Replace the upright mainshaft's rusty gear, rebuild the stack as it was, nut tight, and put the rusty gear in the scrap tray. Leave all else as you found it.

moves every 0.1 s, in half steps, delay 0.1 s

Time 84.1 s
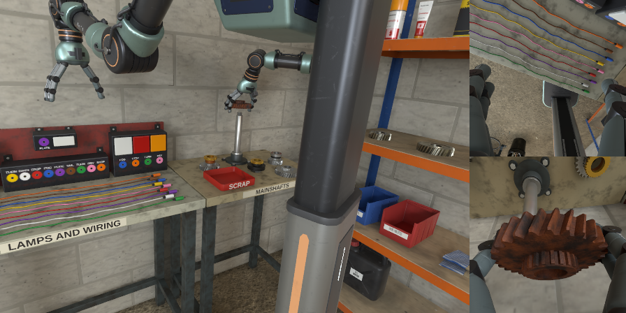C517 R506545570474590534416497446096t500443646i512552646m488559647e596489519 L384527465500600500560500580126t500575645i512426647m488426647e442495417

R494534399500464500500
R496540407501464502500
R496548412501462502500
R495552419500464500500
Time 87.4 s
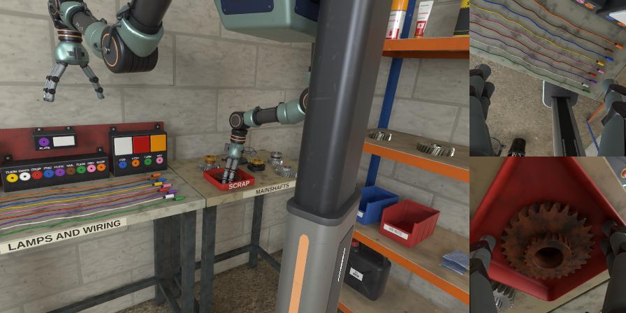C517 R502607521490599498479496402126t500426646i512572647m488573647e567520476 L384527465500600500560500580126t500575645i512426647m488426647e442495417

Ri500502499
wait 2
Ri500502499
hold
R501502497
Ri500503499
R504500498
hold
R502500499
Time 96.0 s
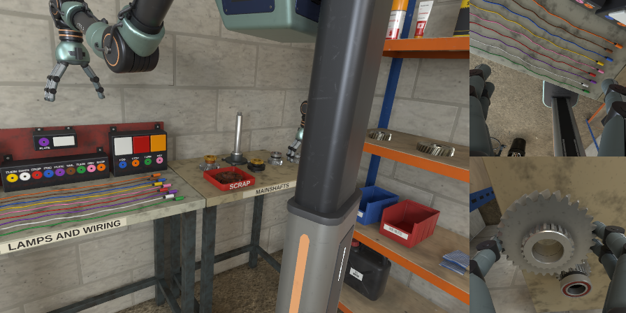C517 R581596571494599508414499449101t500439646i512557647m488558647e609482512 L384527465500600500560500580126t500575645i512426647m488426647e442495417

R470488439501488502500
R467490438501488502500
R464490437500488500500
R465490439500488500500
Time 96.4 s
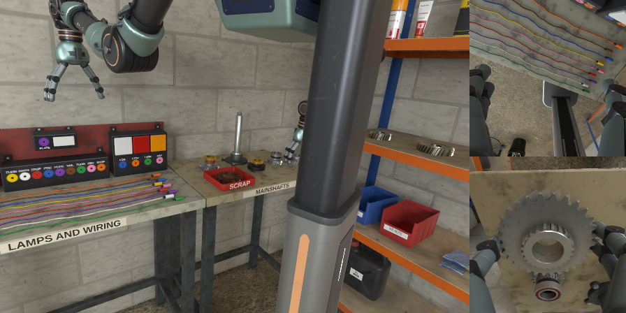C517 R575595559493599508419499442101t500439646i512557647m488558647e613479510 L384527465500600500560500580126t500575645i512426647m488426647e442495417

R462490441500486500500
R460490442500486500500
R456490444500486500500
R456490447500486500500
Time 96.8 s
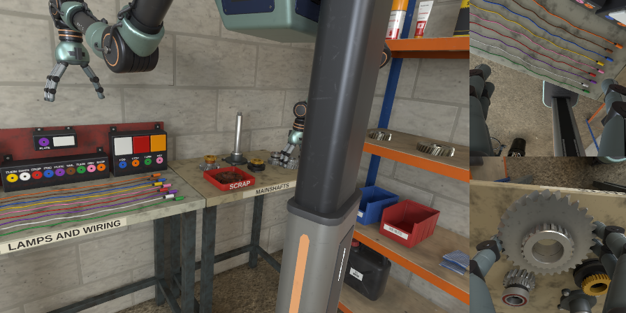C517 R567595547492599507425499434101t500439646i512557647m488558647e614481505 L384527465500600500560500580126t500575645i512426647m488426647e442495417

R451490447499486503500
R451490451501486502500
R448490453500484500500
R444490455500484500500
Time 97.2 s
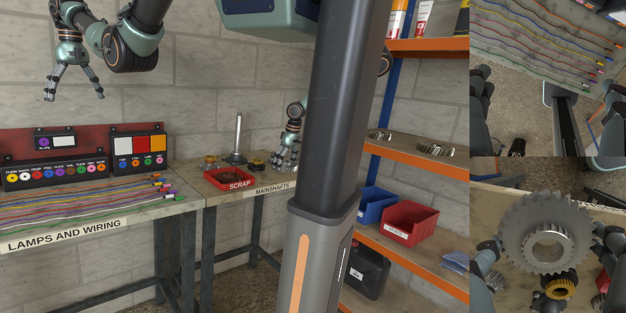C517 R557595536492599507432499426101t500439646i512557647m488558647e614487498 L384527465500600500560500580126t500575645i512426647m488426647e442495417

R443490460500486500500
R441490461500484500500
R438488465501484502500
R440488469501484502500
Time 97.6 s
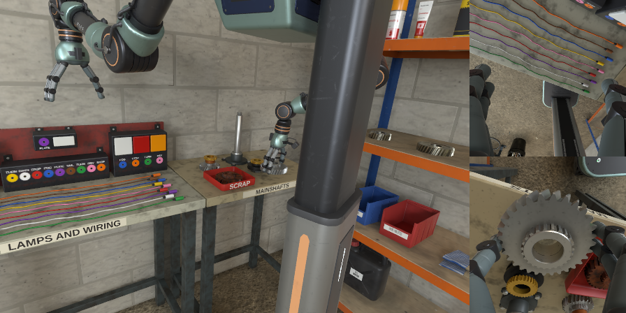C517 R544595528491599505442499419101t500439646i512557647m488558647e608497488 L384527465500600500560500580126t500575645i512426647m488426647e442495417

R438490472498484501500
R436490478500484500500
R432490482501484502500
R432490484500486500500
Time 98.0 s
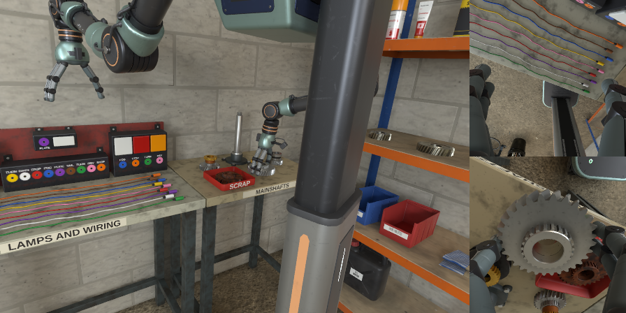C517 R531595523490599504452499412101t500439646i512557647m488558647e599507480 L384527465500600500560500580126t500575645i512426647m488426647e442495417

R434490487500486500500
R432490491501484502500
R434490495501484502500
R435490496500486500500
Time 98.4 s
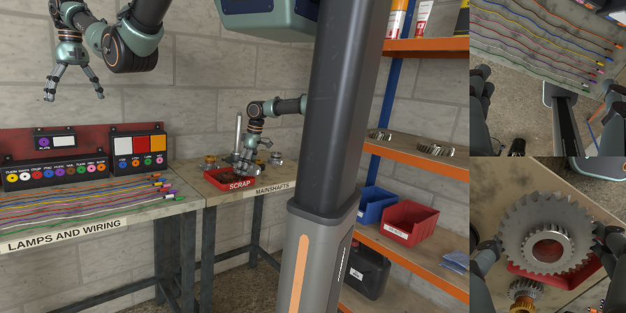C517 R518595521490599503461499408101t500439646i512557647m488558647e585515475 L384527465500600500560500580126t500575645i512426647m488426647e442495417

R441488500500488500500
R451490501500490500500
R466498500501494502500
R481504499501496502500
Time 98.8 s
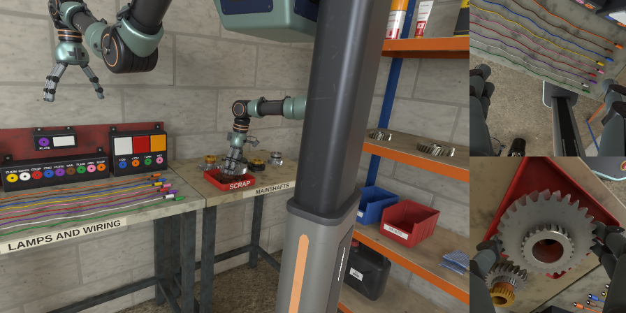C517 R503595521490599501472498404101t500439646i512557647m488558647e572519474 L383528465500600500560500580126t500575645i512426647m488426647e442495417

R495508498
R499506498
R503500496
hold
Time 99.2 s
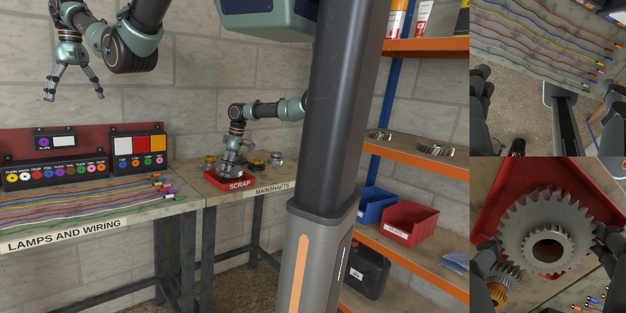C517 R500599521489599501473498404101t500439646i512557647m488558647e568520474 L384527465500600500560500580126t500575645i512426647m488426647e442495417

hold
R501500497t500521502i500483501m500483501
R501500497502500499500t500507501i500494501m500494501
Rt500499500i500501500m500501500
Rt500498500i500502500m500502500
